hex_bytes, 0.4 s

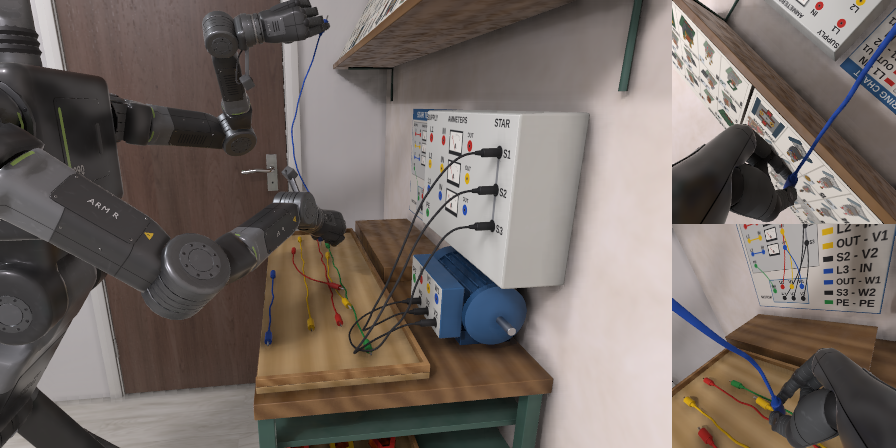R -40 314 993, -24 67 70, 93 -4 36, 2, tips 15 33 124, 16 56 125, 7 44 64, -10 41 57, -21 41 52. L -31 -169 1008, 67 -21 71, -73 0 69, 1, tips 13 -35 124, 16 -58 126, 7 -44 66, -10 -42 59, -21 -40 53. Base. Camera 418, 0 28 96, 100 1 0

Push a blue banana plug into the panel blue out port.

7F17BE72678A70976EFFF80C81C7F77FF7E97F380180E7F77F480A7F87F98117F18A67ED76385D8B1825FFF800800800800800800800800800800800800800800800800800800
